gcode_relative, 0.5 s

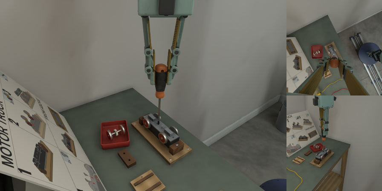R 655 -442 231, -2 -2 -100, -82 57 1, 32. Camera 976 -64 477, -48 -69 -54, -82 57 0

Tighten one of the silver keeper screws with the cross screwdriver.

G91 G1 X0.2 Y-0.1 Z-5.0 A0.1 B0.1 C17.4 S0.1
